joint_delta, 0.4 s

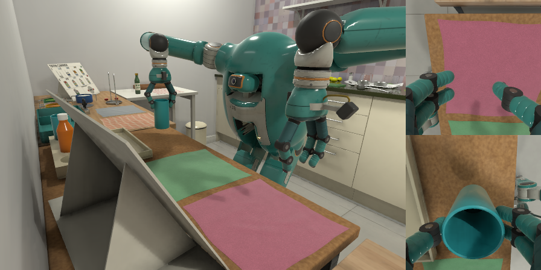R joints 97 87 -68 133 -80 85 79, 368 -241 944, 1 0 -100, -99 17 -1, 54, tips 0 -37 145, 12 33 147, -12 34 147. L joints 90 93 -68 103 -80 86 20, 468 395 940, 0 -1 -100, 98 -20 0, 45, tips 0 31 145, 12 -30 147, -12 -30 147. Torso joints 429. Base. Camera 903 580 1138, -65 -69 -32, -73 68 1

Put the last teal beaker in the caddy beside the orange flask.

R499506501505501498499485t500517496i500486497m500486497 L501503501507500500505501t500500500i500500500m500500500 B554536501
